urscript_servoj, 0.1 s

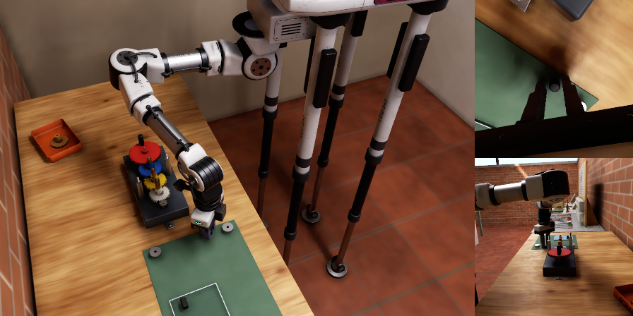R joints 1 98 -102 118 91 -76 152, 473 359 869, 1 0 -100, -57 -82 -1, 25. Torso joints 659. Base. Camera 592 1016 1850, -20 -66 -73, -96 28 1
servoj([0.0104, 1.7018, -1.7815, 2.0660, 1.5810, -1.3226, 2.6508])
rq_move(197)
set_torso([0.659])
set_base([0.000, 0.000, 0.0000])

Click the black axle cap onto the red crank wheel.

servoj([0.0127, 1.7011, -1.7809, 2.0686, 1.5775, -1.3199, 2.6523])
rq_move(255)
set_base([0.000, 0.000, -0.0001])
